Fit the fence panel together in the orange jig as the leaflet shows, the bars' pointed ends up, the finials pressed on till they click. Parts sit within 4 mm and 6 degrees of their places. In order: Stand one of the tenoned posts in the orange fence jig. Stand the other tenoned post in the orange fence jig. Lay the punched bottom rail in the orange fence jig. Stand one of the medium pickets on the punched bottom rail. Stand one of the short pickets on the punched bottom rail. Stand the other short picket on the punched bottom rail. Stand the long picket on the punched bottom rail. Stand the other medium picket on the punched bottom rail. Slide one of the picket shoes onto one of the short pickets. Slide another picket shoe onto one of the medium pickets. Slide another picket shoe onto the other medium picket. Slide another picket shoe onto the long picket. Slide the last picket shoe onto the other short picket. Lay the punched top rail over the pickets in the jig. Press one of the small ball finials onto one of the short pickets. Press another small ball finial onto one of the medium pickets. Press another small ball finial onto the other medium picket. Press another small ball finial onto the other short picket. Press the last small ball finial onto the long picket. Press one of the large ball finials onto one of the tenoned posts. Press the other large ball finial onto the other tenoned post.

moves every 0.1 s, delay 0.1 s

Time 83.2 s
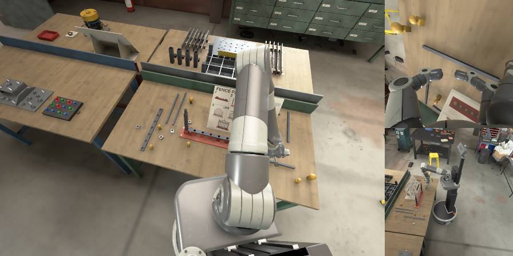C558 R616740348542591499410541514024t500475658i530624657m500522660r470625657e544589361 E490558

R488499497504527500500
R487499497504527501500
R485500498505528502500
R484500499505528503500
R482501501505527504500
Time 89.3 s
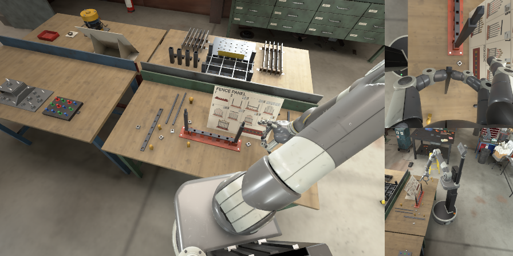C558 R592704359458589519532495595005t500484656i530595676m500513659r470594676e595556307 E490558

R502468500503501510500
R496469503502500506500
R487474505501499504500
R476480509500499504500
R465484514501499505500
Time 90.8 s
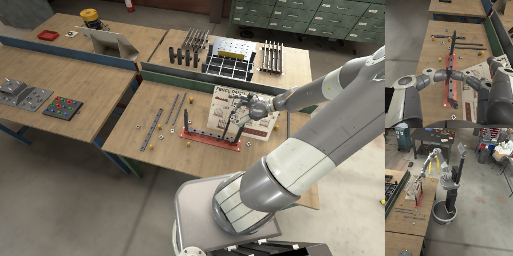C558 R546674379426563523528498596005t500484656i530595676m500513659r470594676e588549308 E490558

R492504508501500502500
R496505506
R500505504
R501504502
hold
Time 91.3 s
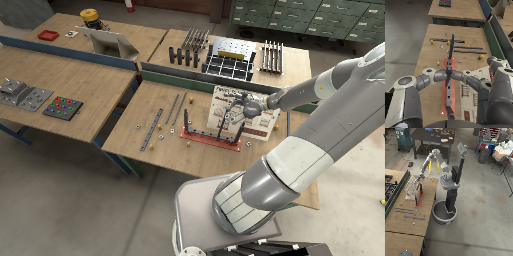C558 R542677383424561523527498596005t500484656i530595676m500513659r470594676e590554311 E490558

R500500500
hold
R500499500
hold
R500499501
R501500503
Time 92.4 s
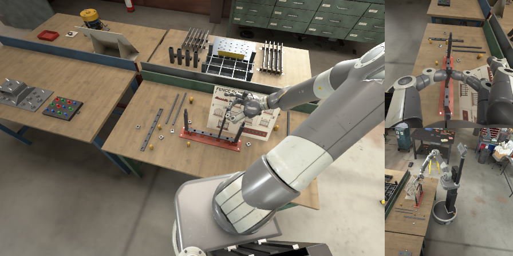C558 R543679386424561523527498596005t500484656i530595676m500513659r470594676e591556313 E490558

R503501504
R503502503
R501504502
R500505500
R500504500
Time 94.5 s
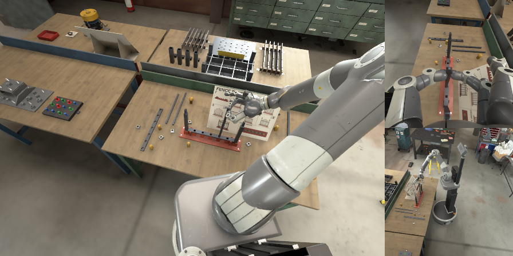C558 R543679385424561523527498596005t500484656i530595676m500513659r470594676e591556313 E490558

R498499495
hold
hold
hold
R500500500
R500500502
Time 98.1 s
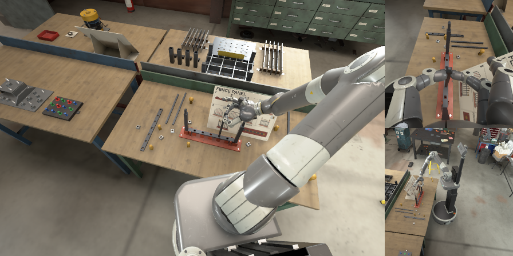C558 R542692388425562524528497596005t500484656i530595676m500513659r470594676e594564319 E490558

R500503500
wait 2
Rt500510494m500484491
Rt500504498m500494497
Rt500499500m500501500
Rt500498500m500502500
Rt500496500m500502500
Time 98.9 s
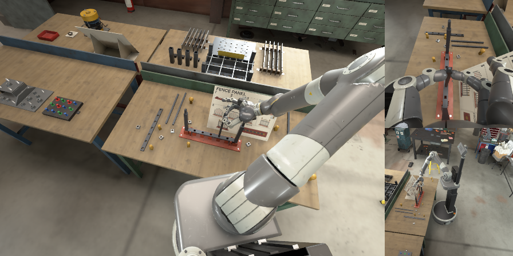C558 R542693388426562524529497596007t500484656i530595676m500514660r470594676e595566320 E490558

Rt500495500m500503500
Rt500492502i500514493m500507500r500514493
R502496499t500494501i500520489r500517491
R505489498t500497501i500522486r500517490
R509480497i500515489r500516489
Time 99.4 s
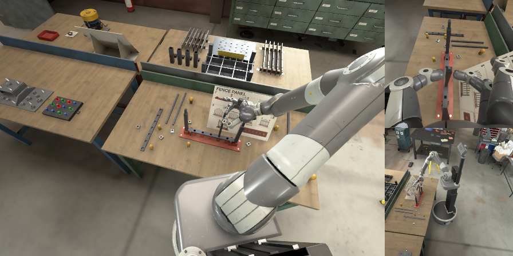C558 R542692388426562524529497596021t500476657i530606671m500521660r470605671e595565319 E490558

R511473496i500511491r500514490
R511473496r500511492
R509478497i500504496
R505487499i500502498r500502498
R502495500
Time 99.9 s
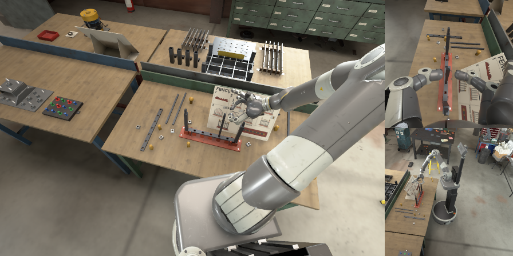C558 R547680386426563524529497596024t500476657i530623658m500523660r470623658e591556313 E490558

Rr500502498
Ri500501500r500503497
hold
B498500497
B494500489
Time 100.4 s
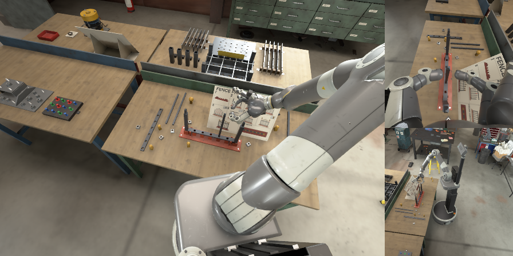C558 R548679386426562524529497596024t500476657i530626656m500523660r470622659e591555313 E490558

B487500477
B480501465
R502499498 B473501454
B468502446
R500499499 B463502438
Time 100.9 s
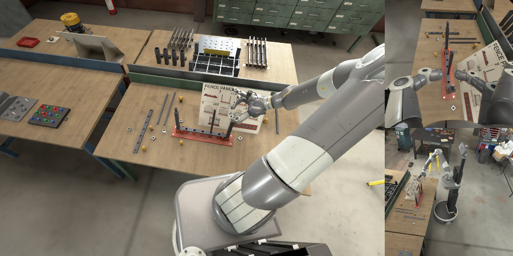C558 R548679386426562524528497596024t500476657i530625657m500523660r470622659e591555312 E490558

B460502432
R500499499 B458503427
B456503424
B456503425
B457503427
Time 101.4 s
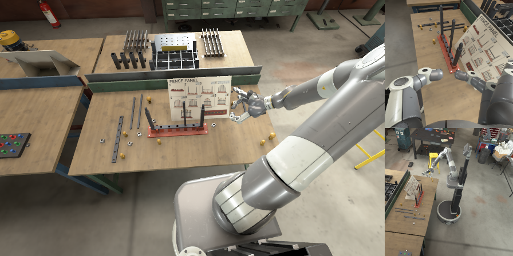C558 R548679386426562524529497596024t500476657i530625657m500523660r470622659e590555312 E490558

B460503430
B463502437
B467502445
B472502453
B478501463
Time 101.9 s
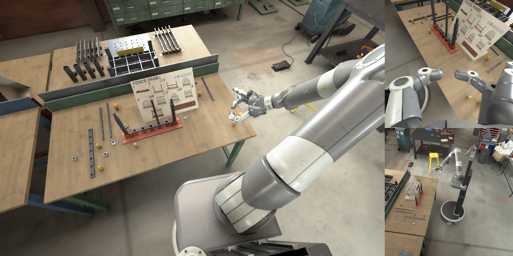C558 R548679386425562524528497596024t500476657i530625657m500523660r470622659e591555313 E490558

B485501476
R498501501 B493501486
R497501502 B500501495
B509501499
R499500501 B519501499
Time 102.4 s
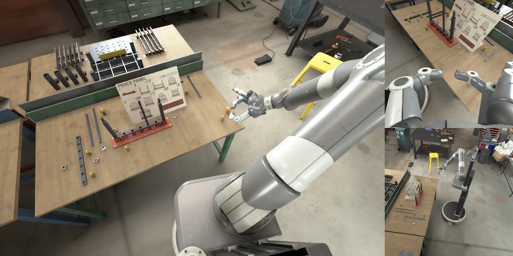C558 R548679386425562524529497596024t500476657i530625657m500523660r470622659e591555313 E490558

B529500497
B538500496
B546500498
B553500499
B559500499
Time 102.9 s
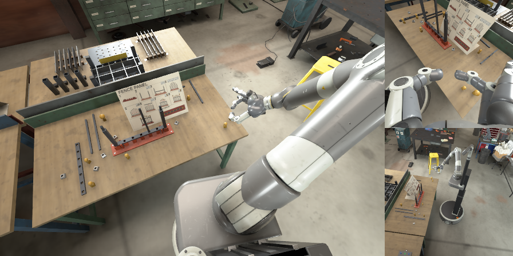C558 R548678386426562524529497596024t500476657i530625657m500523660r470622659e590555313 E490558

B563500500
B566500501
B568500501
B567500501
B566500501
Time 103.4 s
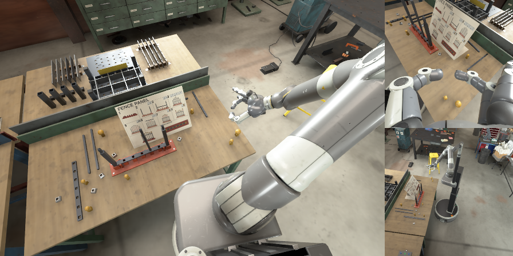C558 R548679386426562524529497596024t500476657i530625657m500523660r470622659e591555313 E490558

B563500501
B558500501
B552500501
B545500501
B537500501
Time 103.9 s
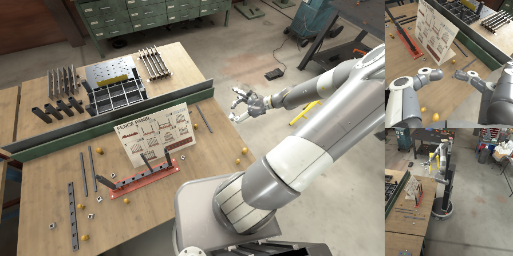C558 R548679386426562524528497596024t500476657i530625657m500523660r470622659e591555312 E490558

B527500501
B518500501
B508500501
hold
hold
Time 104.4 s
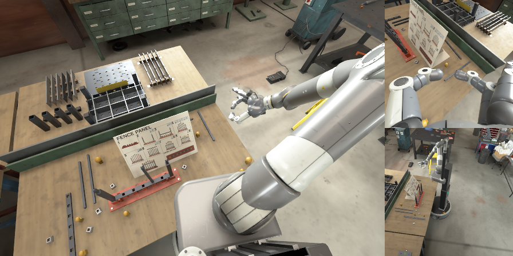C558 R548679386426562524528497596024t500476657i530625657m500523660r470622659e591555312 E490558

hold
hold
hold
hold
hold
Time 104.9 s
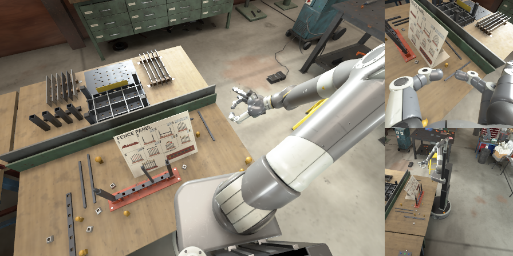C558 R548679386426562524529497596024t500476657i530625657m500523660r470622659e591555312 E490558

hold
R500501500
R500505500e500505500
R500510500e500511500
R500516500e500516500
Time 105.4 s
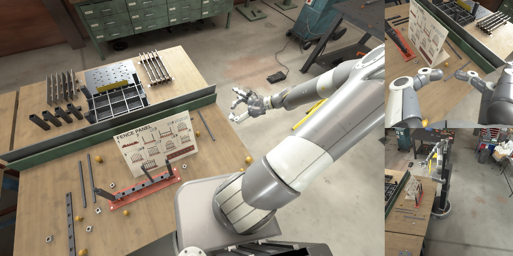C558 R548679386426562524529497596024t500476657i530625657m500523660r470622659e591555313 E490558

R500521500e501521501
R500525500e502524502
R500524500e501523501
R500521500e500521500
R500520500e500520500
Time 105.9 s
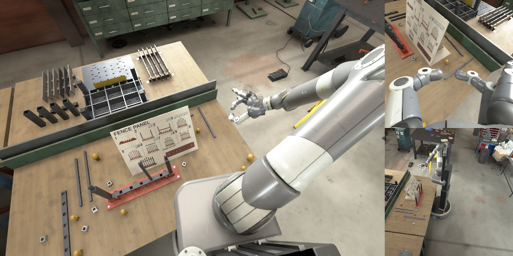C558 R548680386425562524528497596024t500476657i530625657m500523660r470622659e591555313 E490558

R500520500e500520500
R500520500e500520500
R500519500e499519499
R499520499e499520500
R499520499e500520500
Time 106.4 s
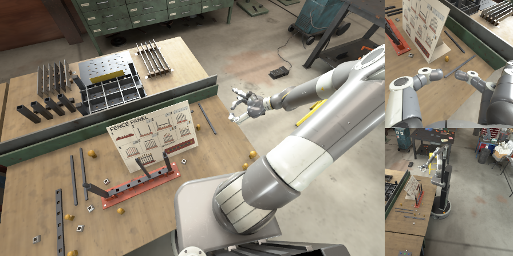C558 R548680386425562524529497596024t500476657i530625657m500523660r470622659e591555313 E490558

R500519500e500519500
R501519500e500519500
R500519500e500519500
R500519500e500519500
R500518500e499518499
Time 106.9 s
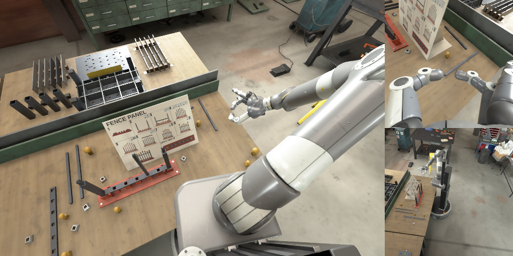C558 R548680386425562524528497596024t500476657i530625657m500523660r470622659e591555313 E490558

R500514500e497516497
R500507500e497510498
hold
hold
hold
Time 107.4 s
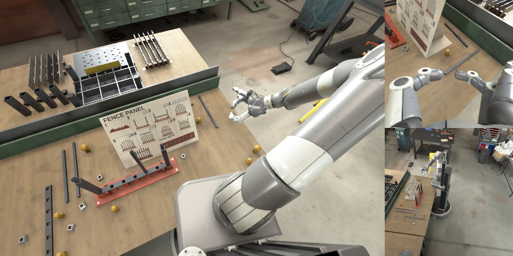C558 R548678386426562524529497596024t500476657i530625657m500523660r470622659e590555312 E490558

R499501500
hold
R499501501500498499500
R498503503502495498500
R496505505503491497500
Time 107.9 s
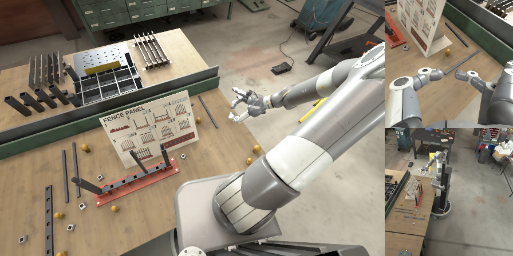C558 R548679386426563523526496596024t500476657i530625657m500523660r470622659e590555313 E490558

R494507507504486495500
R492508510506481494500
R490510512507478493500
R489511513508477492500
R488511514508476491500
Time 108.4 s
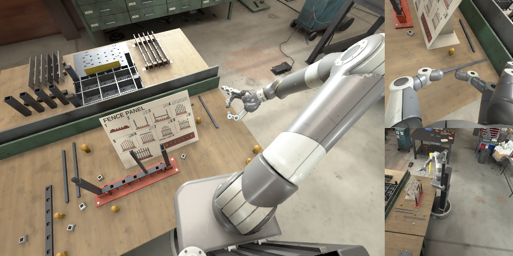C558 R543683391428569505493485599024t500476657i530625657m500523660r470622659e588560322 E490558

R488511514509475491500
R488512514509475491500
R488512514509476492500
R488511514509476492500
R487511515510476492500
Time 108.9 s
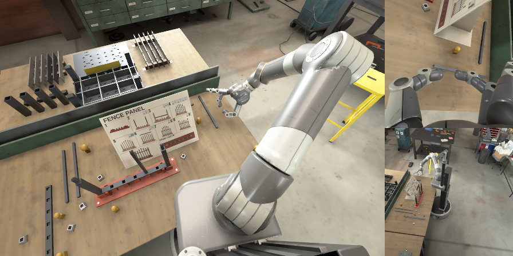C558 R537690398441580487446474580024t500476657i530625657m500523660r470622659e580566335 E490558

R487512515510476492500
R487512515510476492500
R488512516510476492500
R487512515510476492500
R487512515511476492500
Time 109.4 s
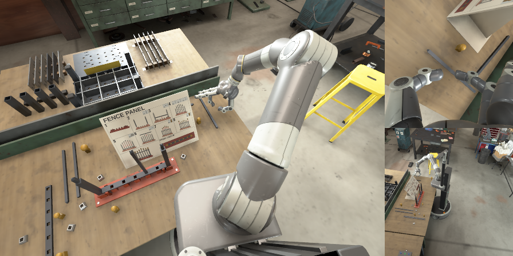C558 R531697406462590480413473541024t500476657i530625657m500523660r470622659e569571345 E490558

R487512516511477492500
R487513516511477493500
R487513517511476493500
R488513516511476492500
R489514514511478493500
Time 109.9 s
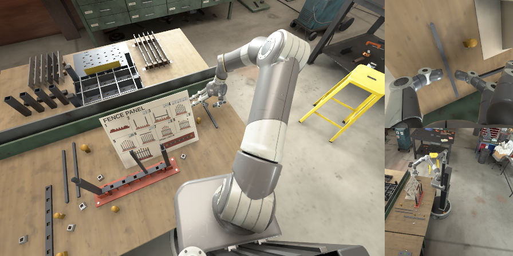C558 R524704416483598486402482493024t500476657i530625657m500523660r470622659e557573351 E490558

R492516510510482494500
R495516506508486495500
R497513502505490496500
R499509500503494498500
R500504500502497499500
